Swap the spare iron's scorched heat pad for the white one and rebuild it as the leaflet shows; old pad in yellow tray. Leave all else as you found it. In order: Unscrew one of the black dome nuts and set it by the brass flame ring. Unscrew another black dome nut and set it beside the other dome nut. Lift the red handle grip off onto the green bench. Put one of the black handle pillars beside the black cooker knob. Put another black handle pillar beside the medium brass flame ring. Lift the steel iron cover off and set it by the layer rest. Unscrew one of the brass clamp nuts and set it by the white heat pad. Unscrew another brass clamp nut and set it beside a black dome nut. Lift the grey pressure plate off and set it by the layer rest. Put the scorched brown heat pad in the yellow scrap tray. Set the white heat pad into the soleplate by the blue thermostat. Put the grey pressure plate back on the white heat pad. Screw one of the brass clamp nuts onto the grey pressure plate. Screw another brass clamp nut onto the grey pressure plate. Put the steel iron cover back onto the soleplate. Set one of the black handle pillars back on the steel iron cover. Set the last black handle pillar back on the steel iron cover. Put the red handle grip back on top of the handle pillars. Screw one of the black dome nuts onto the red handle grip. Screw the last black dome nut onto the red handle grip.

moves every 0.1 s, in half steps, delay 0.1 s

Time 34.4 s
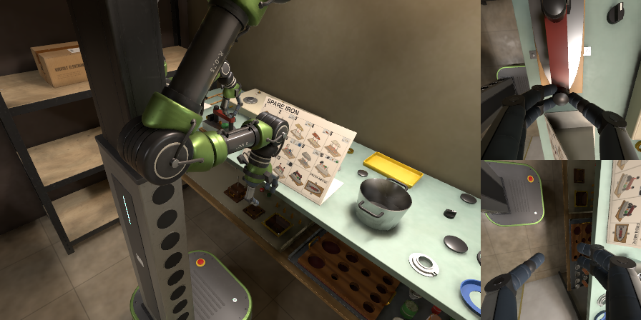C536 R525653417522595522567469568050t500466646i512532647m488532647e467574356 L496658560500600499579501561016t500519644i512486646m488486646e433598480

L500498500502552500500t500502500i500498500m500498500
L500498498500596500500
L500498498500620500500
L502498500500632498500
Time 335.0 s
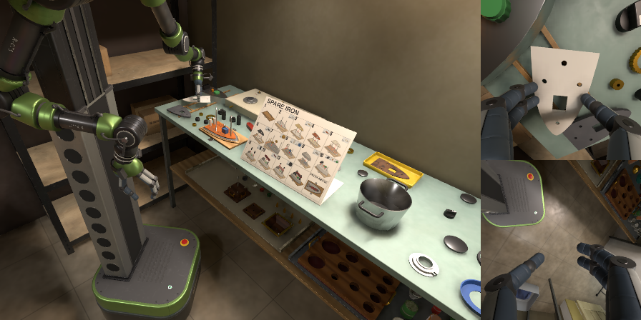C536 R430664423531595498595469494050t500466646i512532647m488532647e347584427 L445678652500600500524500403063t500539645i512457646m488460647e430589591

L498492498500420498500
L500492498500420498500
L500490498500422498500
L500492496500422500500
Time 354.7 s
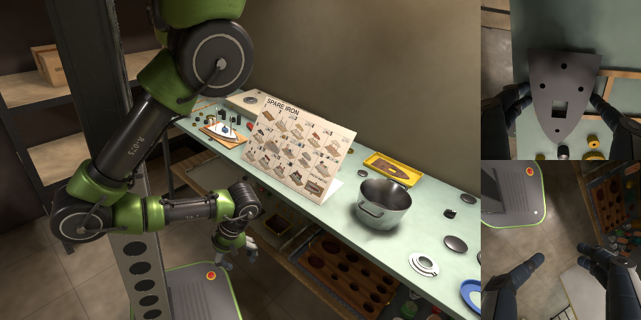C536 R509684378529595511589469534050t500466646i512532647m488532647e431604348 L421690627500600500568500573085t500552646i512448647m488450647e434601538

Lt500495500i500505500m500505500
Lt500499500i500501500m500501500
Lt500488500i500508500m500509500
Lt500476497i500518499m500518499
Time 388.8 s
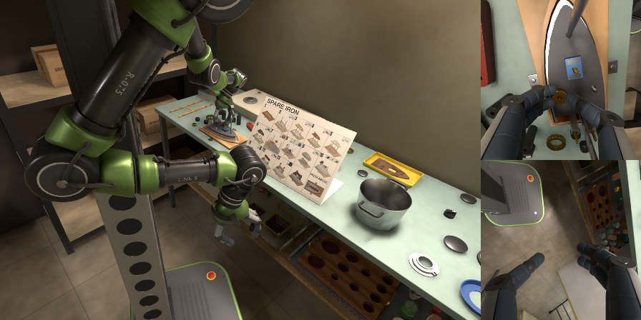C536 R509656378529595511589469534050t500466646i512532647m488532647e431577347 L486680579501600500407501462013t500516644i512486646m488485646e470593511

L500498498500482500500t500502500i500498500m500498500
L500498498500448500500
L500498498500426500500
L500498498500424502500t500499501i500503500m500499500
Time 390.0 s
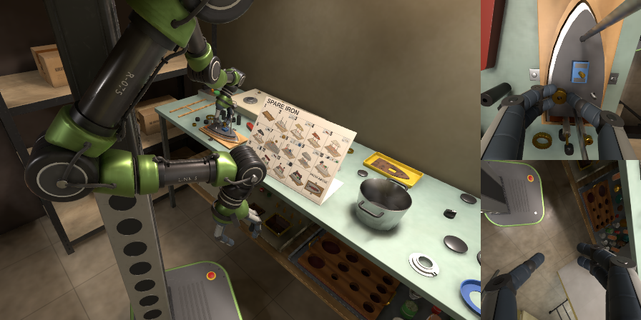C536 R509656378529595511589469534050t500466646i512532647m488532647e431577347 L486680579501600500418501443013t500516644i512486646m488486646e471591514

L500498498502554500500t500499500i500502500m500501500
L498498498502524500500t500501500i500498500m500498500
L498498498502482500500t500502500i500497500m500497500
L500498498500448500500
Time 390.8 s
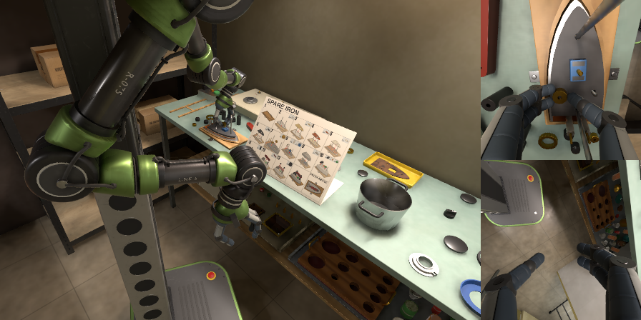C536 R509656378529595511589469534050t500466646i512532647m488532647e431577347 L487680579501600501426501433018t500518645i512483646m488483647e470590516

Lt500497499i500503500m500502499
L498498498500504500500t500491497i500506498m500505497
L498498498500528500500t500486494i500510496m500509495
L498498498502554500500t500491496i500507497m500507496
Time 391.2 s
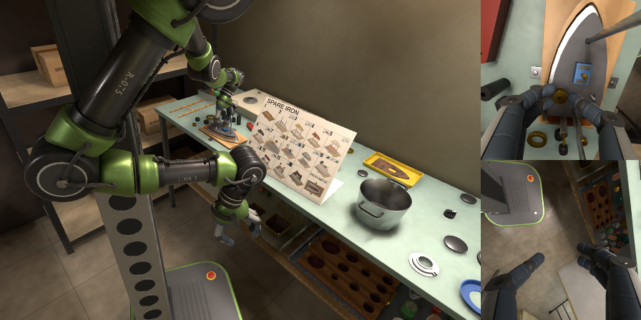C536 R509656378529595511589469534050t500466646i512532647m488532647e431577347 L486680579501600500429501429014t500516644i512485646m488485646e471590517

L500496498502572500500t500493498i500506498m500506498
L500496498500574500500
L500496498500554500500
Lt500492497i500507498m500507498
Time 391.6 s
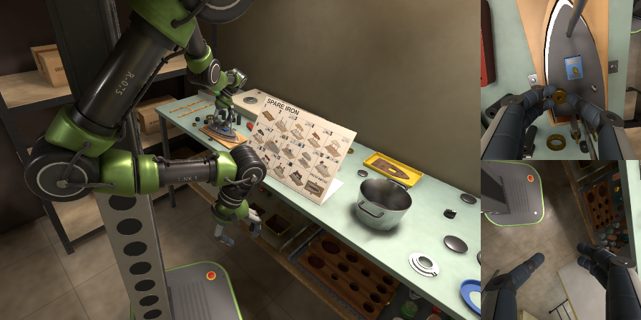C536 R509656378529595511589469534050t500466646i512532647m488532647e431577347 L486680579501600500407501462013t500516644i512486646m488486646e470593511

Lt500491497i500508498
Lt500490496i500509497m500509497
Lt500493497i500506498m500506498
hold
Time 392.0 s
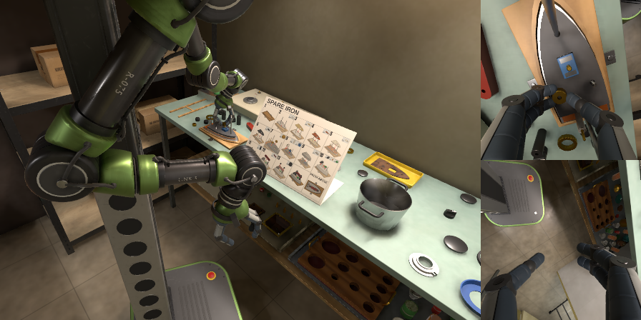C536 R509656378529595511589469534050t500466646i512532647m488532647e431577347 L486680579501600500405501469013t500516644i512486646m488486646e470593510

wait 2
Lt500495498i500504498m500504498
L500498498500498500500t500498500i500501500m500501500
L500498498500474500500t500501500i500499500m500499500
L500498498500446500500t500502500i500498500m500498500
L500498498500426500500
L500498498500424500500i500501500m500501500
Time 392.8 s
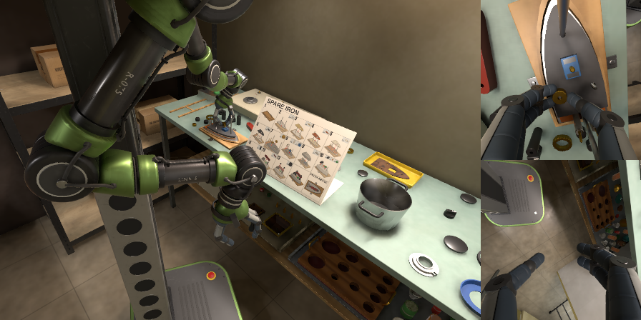C536 R509656378529595511589469534050t500466646i512532647m488532647e431577347 L487680579501600501413501451016t500518645i512485646m488484646e471591514

L500498498500446500500t500496499i500504499m500504499
Lt500494499i500505499m500505499
hold
L500498498500504500500t500494498i500505498m500505498
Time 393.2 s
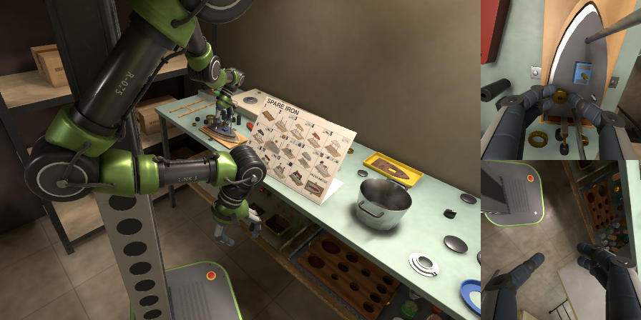C536 R509656378529595511589469534050t500466646i512532647m488532647e431577347 L487680579501600501431501428015t500517645i512485646m488485646e470590517

L500498498500528500500t500493497i500506498m500506498
L498498498500554500500t500492497i500507498m500507498
L498498500500572500500
L498498500500576500500t500494498i500505498m500504498
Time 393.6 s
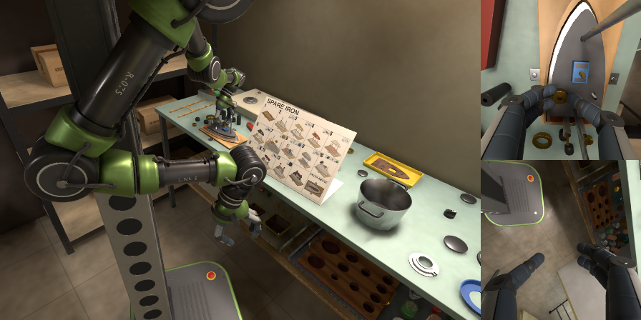C536 R509656378529595511589469534050t500466646i512532647m488532647e431577347 L486680579501600501418501443013t500516644i512486646m488486646e471591514

L500498498500554500500t500499500i500501500m500501500
L500498498500524500500t500501500i500499500m500498500
L500498498502482500500t500502500i500498500m500498500
L500498498502448500500m500498500
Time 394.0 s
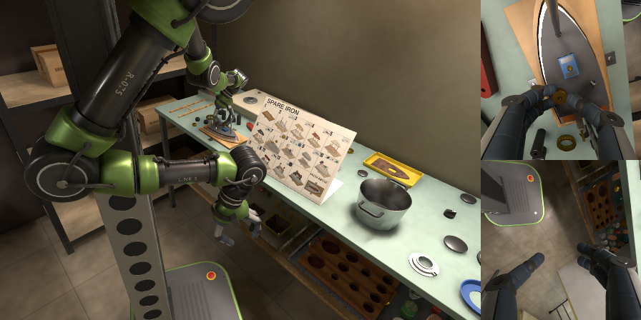C536 R509656378529595511589469534050t500466646i512532647m488532647e431577347 L486680579501600500405501468015t500517645i512485646m488485646e470593511

L500498498500426500500t500501500
L500498498500422502500t500502501m500503501
L500498496498444500500
Li500499500m500505500
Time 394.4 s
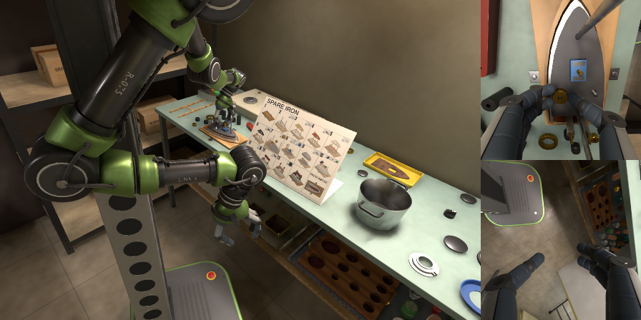C536 R509656378529595511589469534050t500466646i512532647m488532647e431577347 L487680579501600501423501437018t500519645i512484646m488484646e471591515

Lm500501499
L498498498500506500500t500494498i500503499m500505498
L498498498500530500500t500489496i500508498m500509496
L498498498500554500500t500486495i500510497m500512496
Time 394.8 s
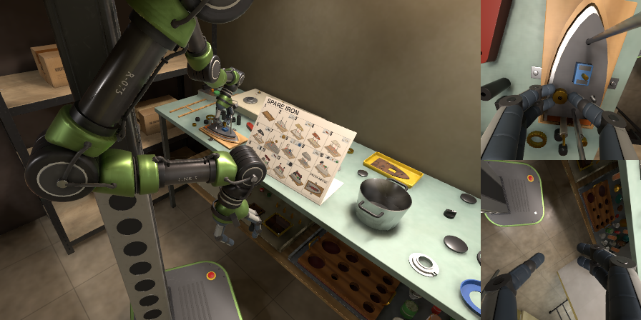C536 R509656378529595511589469534050t500466646i512532647m488532647e431577347 L487680579501600501430501429016t500518645i512484646m488485647e471590517

L500498498500572500500t500493497i500506498m500508497
L498498498502574500500t500495498i500504499m500506498
L500498498502554500500t500499500i500501500m500502500
L498498498502524500500t500501500i500499500m500499500
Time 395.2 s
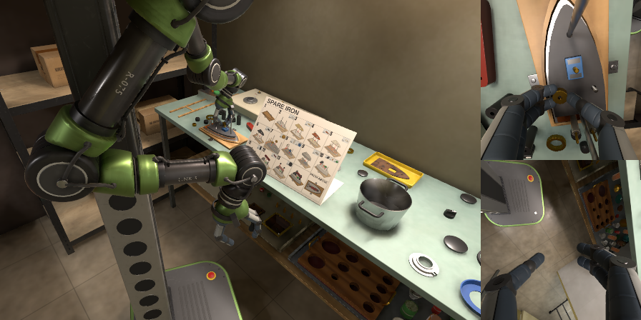C536 R509656378529595511589469534050t500466646i512532647m488532647e431577347 L486680579501600500409501458013t500517644i512486646m488487646e471592513

L500498498500482502500t500502500i500498500m500498500
L500498496500448500500
L500498496500426500500
L498498498500424500500t500498501i500503501
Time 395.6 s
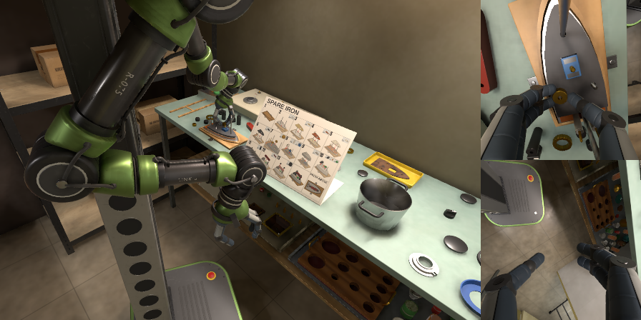C536 R509656378529595511589469534050t500466646i512532647m488532647e431577347 L487680579501600501413501452017t500519644i512484646m488484647e471591514

L500498498500446500500
Li500500501
Lt500499499i500501499m500503499
L498498498500504500500t500494497i500505497m500507498
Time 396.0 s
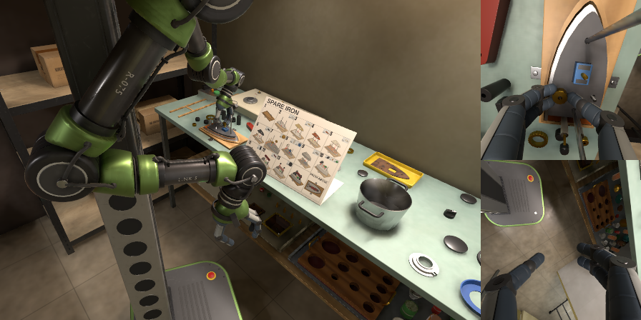C536 R509656378529595511589469534050t500466646i512532647m488532647e431577347 L487680579501600501431501428016t500518646i512485647m488484647e470590517

L498498500500528500500t500490495i500509496m500510496
L498498500500554500500t500492497i500507497m500507497
L498498500500572500500i500507498m500507498
L498496498500574500500t500495499i500505499m500504499
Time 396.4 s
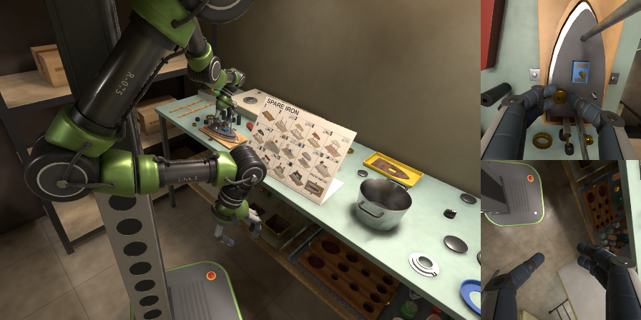C536 R509656378529595511589469534050t500466646i512532647m488532647e431577347 L487680579501600501421501438013t500516644i512486646m488487646e471591515

L498496498500554500500t500498500i500501500m500501500
L500498498500524500500t500501500i500499500m500499500
L500498498500482500500t500502500i500498500m500498500
L500498498500448500500
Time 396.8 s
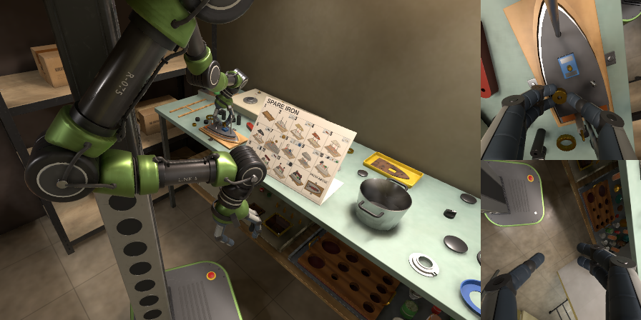C536 R509656378529595511589469534050t500466646i512532647m488532647e431577347 L486680579501600500405501468014t500517645i512485646m488486646e470593511

L500498498500426500500
L500498498500422502500t500502501m500504500
L500498496500444502500
Lt500499500i500501500m500501500
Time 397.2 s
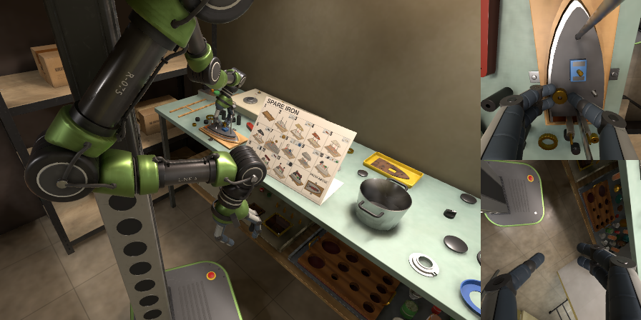C536 R509656378529595511589469534050t500466646i512532647m488532647e431577347 L487680579501600501426501433018t500519645i512484646m488485647e471590517

L498498496500494500500t500494498i500504499m500504498
L498498498500506498500t500490497i500507498m500507497
L498498498500530498500t500489496i500509497m500509496
L498498498500554500500t500494498i500506498m500507497
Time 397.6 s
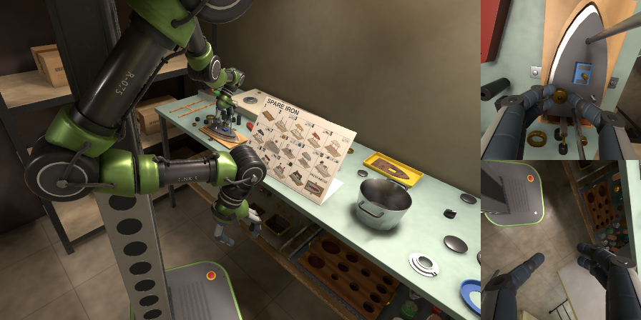C536 R509656378529595511589469534050t500466646i512532647m488532647e431577347 L486680579501600501429501429014t500516644i512486646m488485646e471590516

L500498498500572500500t500493498i500507498m500507498
L500498498500574500500t500495498i500505498m500505498
L500498498500554500500t500498500i500502500m500502500
L498498498502524500500t500501500i500499500m500499500
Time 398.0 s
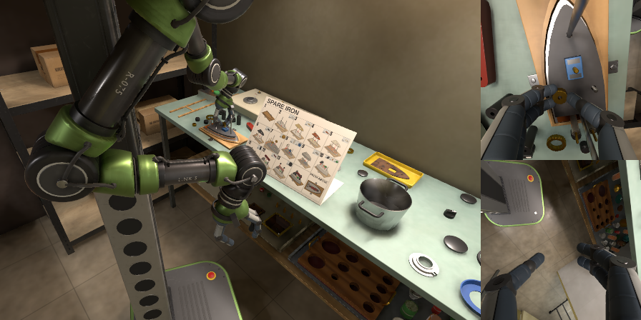C536 R509656378529595511589469534050t500466646i512532647m488532647e431577347 L487680579501600500407501462013t500516644i512486646m488486646e470593511

L498498498502482500500t500502500i500497500m500498500
L500498496500448500500
L500498498500426500500i500499500
L500498498500422500500t500498501i500503501
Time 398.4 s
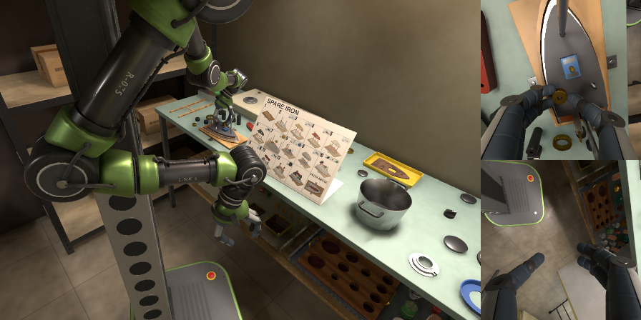C536 R509656378529595511589469534050t500466646i512532647m488532647e431577347 L487680579501600501412501452017t500518645i512484646m488484646e471591514

L500498498500444500500
Lt500497501i500504500
Lt500498499i500502499m500502500
L498498498500506500500t500493496i500506497m500506498
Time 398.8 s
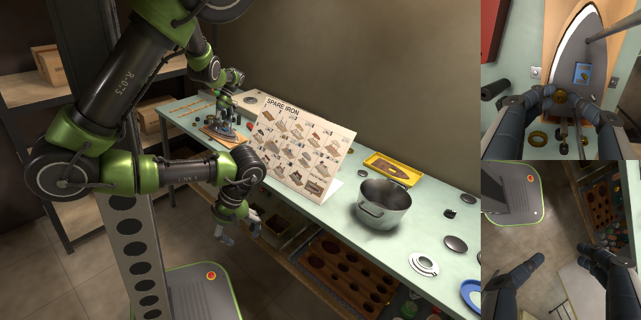C536 R509656378529595511589469534050t500466646i512532647m488532647e431577347 L487680579501600501431501428016t500518646i512485647m488484646e470590517

L498498498500530500500t500491496i500507497m500507498
L498498500500554500500
L498498500500572500500i500508497m500507498
L500498500500574500500m500506498
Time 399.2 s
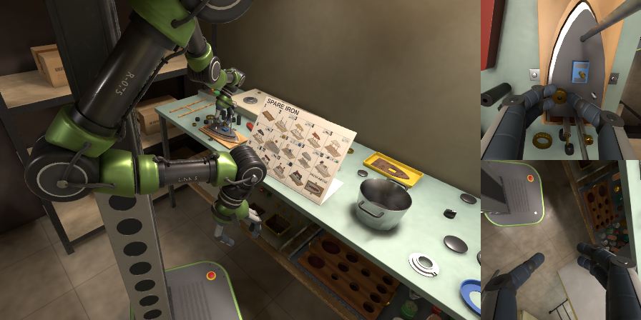C536 R509656378529595511589469534050t500466646i512532647m488532647e431577347 L486680579501600501418501443013t500516644i512486646m488486646e471591514

L500498498500554502500
hold
hold
hold
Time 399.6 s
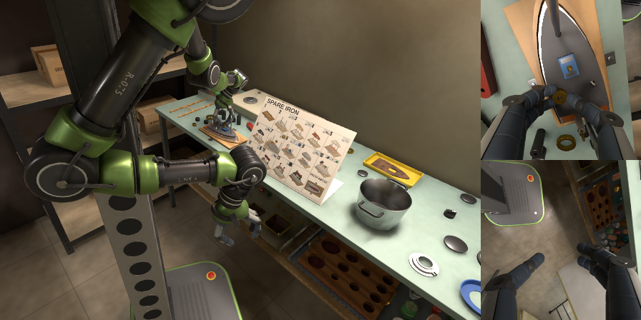C536 R509656378529595511589469534050t500466646i512532647m488532647e431577347 L486680579501600500405501469012t500516644i512486646m488486646e471593511

hold
Lt500496499i500504499m500503499
L500498498500498498500t500499500i500500501m500501500
L500498498500474498500t500502500i500498500m500498500
L500498498500446500500t500502500i500498500m500497500
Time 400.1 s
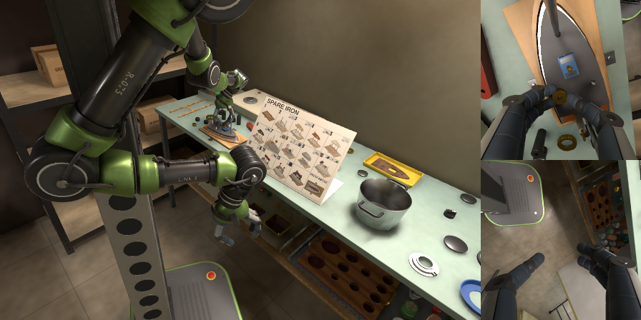C536 R509656378529595511589469534050t500466646i512532647m488532647e431577347 L486680579501600500406501465014t500517645i512485647m488486646e470593511

L500498498500426500500
L500498498500424500500i500501500m500501500
L500498498500446500500t500495499i500505499m500504499
Lt500492498i500507498m500507499
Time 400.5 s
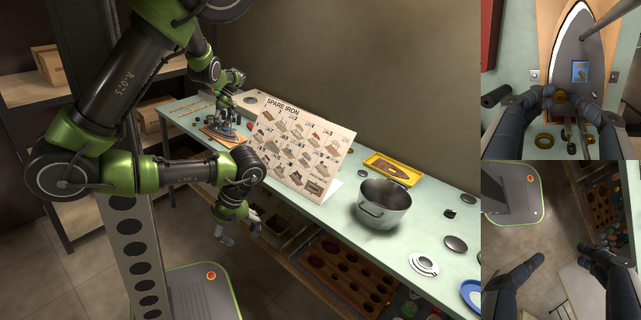C536 R509656378529595511589469534050t500466646i512532647m488532647e431577347 L487680579501600501428501430017t500518645i512485646m488484646e471590517

Lt500494498i500505498m500505499
L498498498500504500500t500494498i500505498m500505498
L498498498500528500500t500493498i500506498m500506498
L498498498500554500500i500507498
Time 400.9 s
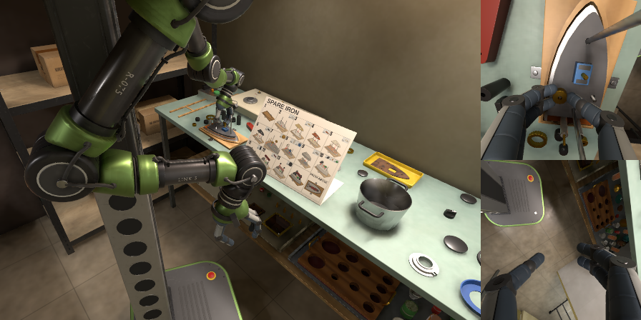C536 R509656378529595511589469534050t500466646i512532647m488532647e431577347 L487680579501600501428501431013t500517645i512486646m488486646e471590517

L498498498500572500500t500492497m500506498
L498498498500576500500t500494498i500506498m500505498
L500498498500554500500t500498499i500502499m500502499
L500498498502524500500t500501500i500499500m500499500
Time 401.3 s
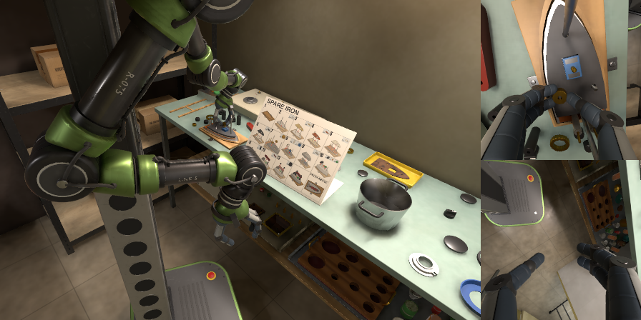C536 R509656378529595511589469534050t500466646i512532647m488532647e431577347 L486680579501600500406501466013t500516645i512486646m488486646e471593511

L500498498502482500500t500502500i500497500m500498500
L500498498502448500500t500502500m500498500
L500498498500426500500
L500498498500422500500t500497500i500504500
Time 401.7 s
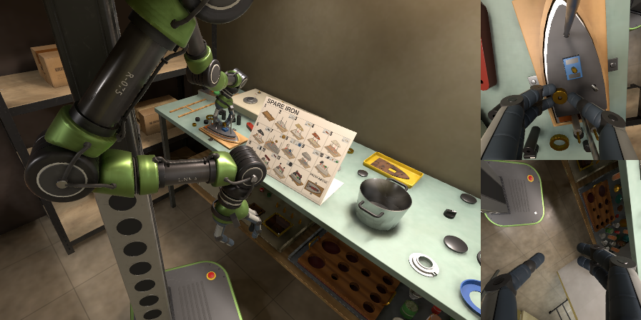C536 R509656378529595511589469534050t500466646i512532647m488532647e431577347 L487680579501600501416502446018t500519645i512484646m488483646e471591514

L500498498498446500500
L498498498m500499500
Lt500498499i500501499m500501500
L500498498500504500500t500494498i500505498m500505499
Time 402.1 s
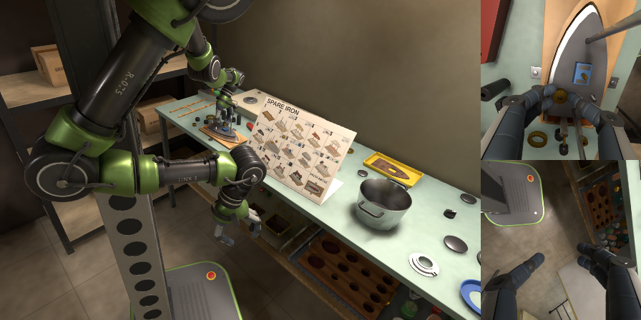C536 R509656378529595511589469534050t500466646i512532647m488532647e431577347 L487680579501600501431501428016t500517645i512485647m488483646e471590517

L500498498500528500500i500506497
L500498500500554500500t500496498i500505498m500503499
L498498500500572500500t500495498i500506498m500503499
L498498500502574500500i500504499
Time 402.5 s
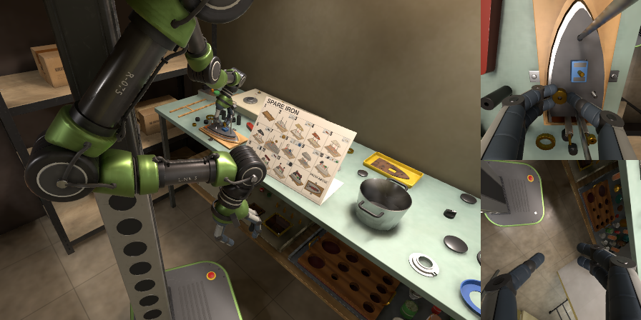C536 R509656378529595511589469534050t500466646i512532647m488532647e431577347 L487680579501600500415501448013t500516644i512486646m488486646e471591514

L498498498502554500500t500499500i500501500m500501500
L500498498502524500500t500501500i500499500m500499500
L500498498500482500500t500503500i500497500m500497500
L500498498500448500500i500498500
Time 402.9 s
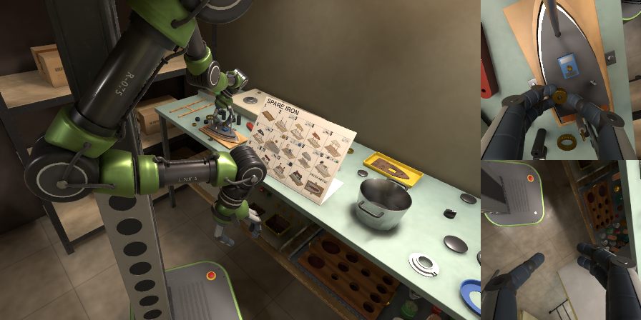C536 R509656378529595511589469534050t500466646i512532647m488532647e431577347 L487680579501600501405501468015t500517645i512485646m488485646e470593511

L500498498500426500500
L500498498500422500500t500498501i500504500m500503501
L500498496500444500500m500503501
L498498498t500497501
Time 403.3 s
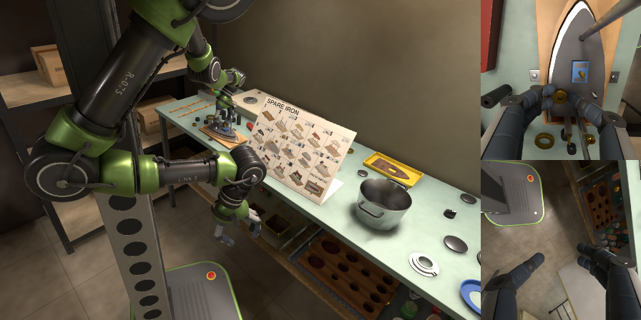C536 R509656378529595511589469534050t500466646i512532647m488532647e431577347 L487680579501600501429501430017t500519645i512486647m488484647e471590516

Lt500502500i500499500
L498498498500506500500t500495498i500504498m500504498
L498498498500530500500t500490496i500508497m500508497
L498498498500554500500t500488495i500510496m500510496
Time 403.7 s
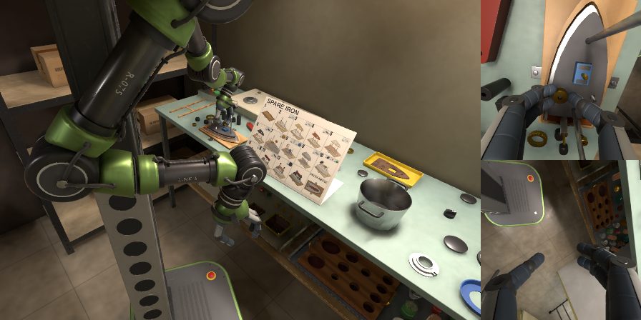C536 R509656378529595511589469534050t500466646i512532647m488532647e431577347 L487680579501600501427501431015t500517645i512486646m488485646e471590516

L498498498500572500500t500491497i500508498m500507498
L498498500500574500500t500494498i500506498m500505498
L500498500500554502500t500498500i500502500m500502500
L500498498500524502500t500501500i500499500m500499500
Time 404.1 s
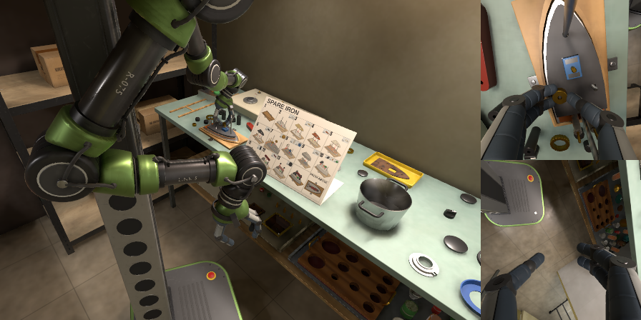C536 R509656378529595511589469534050t500466646i512532647m488532647e431577347 L486680579501600500406501466014t500517645i512486646m488485646e470593511

L500498498500482500500t500502500i500498500m500498500
L500500498500448500500t500502500i500498500m500498500
L500498498500426500500
L498498498500422500500t500497500i500504500m500505500
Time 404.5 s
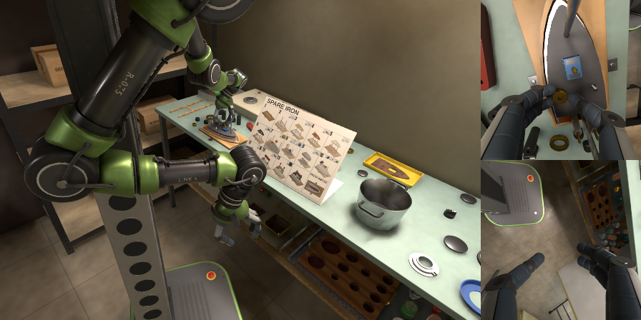C536 R509656378529595511589469534050t500466646i512532647m488532647e431577347 L487680579501600501416501446018t500519645i512484647m488483647e471591514

L498498498500446500500t500496500i500505500
Li500505500m500505500
Lt500499500i500502499m500501499
L500498496500504500500t500495498i500505498m500505498
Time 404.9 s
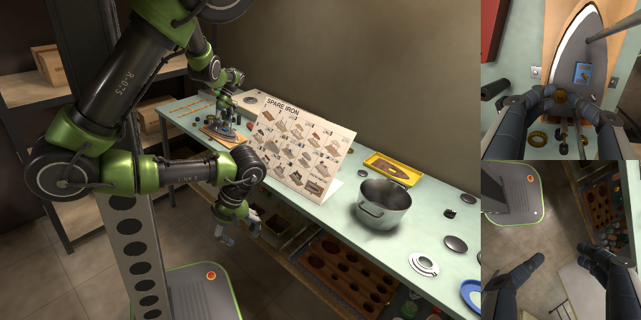C536 R509656378529595511589469534050t500466646i512532647m488532647e431577347 L487680579501600501431501428014t500517646i512486647m488486647e471590517

L500498498500528500500t500490496i500509496m500509496
L500498498500554500500t500489495i500511496m500510496
L498498498500572500500t500492497i500508497m500508497
L498498498500574500500t500494498i500506498m500505498
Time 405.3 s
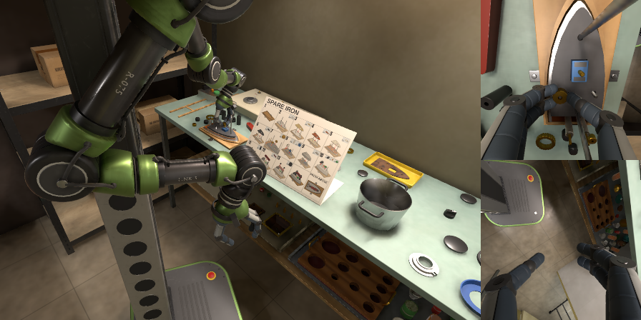C536 R509656378529595511589469534050t500466646i512532647m488532647e431577347 L487680579501600500415501448012t500516645i512487646m488487646e471591514

L498498498500554500500t500498500i500502500m500502500
L498498498500524500500t500501500i500499500m500499500
L498498498502482500500t500502500i500498500m500498500
L500498498502448500500t500503500i500497500m500497500
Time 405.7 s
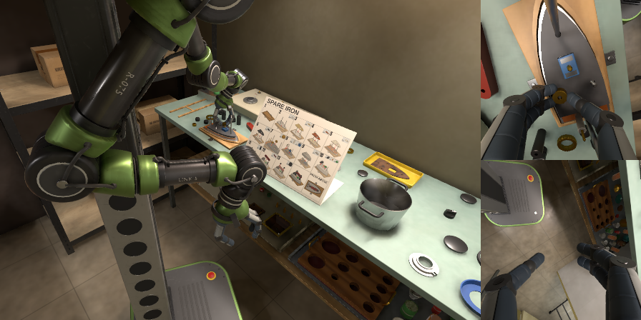C536 R509656378529595511589469534050t500466646i512532647m488532647e431577347 L486680579501600500406501465015t500517645i512485647m488485647e470593511

L500498498500426500500t500503500
L500498498500422500500t500497501i500501500m500501500
L500498498500444500500m500501500
Li500501499
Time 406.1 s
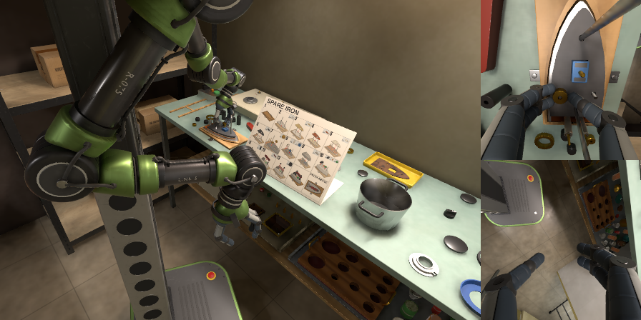C536 R509656378529595511589469534050t500466646i512532647m488532647e431577347 L487680579501600501429501430017t500518646i512484647m488484647e471590516

Lt500498499i500503499m500503499
L500498498500506500500t500493496i500507497m500507497
L500498498500530500500t500488494i500511496m500511496
L500498498500554500500t500487494i500511496m500511496
